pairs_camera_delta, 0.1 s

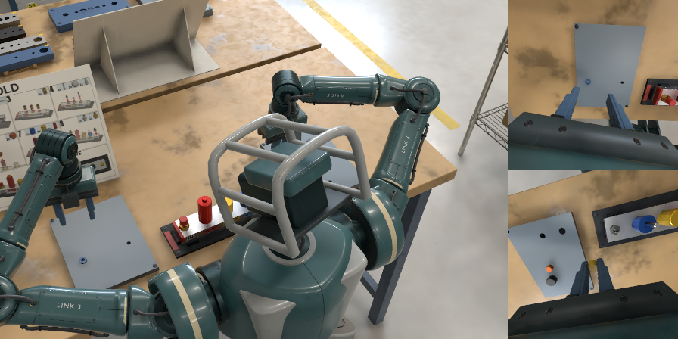R 64 -39 1461, -3 69 72, -87 33 -36, 15. L -384 101 1271, -3 69 72, 95 -20 23, 50. Base. Camera 1138, 3 -70 -72

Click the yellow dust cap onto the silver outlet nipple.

R: position x=-20 y=+32 z=-23 rotation rx=-0.4 ry=-0.2 rz=+0.1 grip=-15 | L: position x=+0 y=+0 z=+0 | base forward=+0 left=+0 turn_left=+0.0
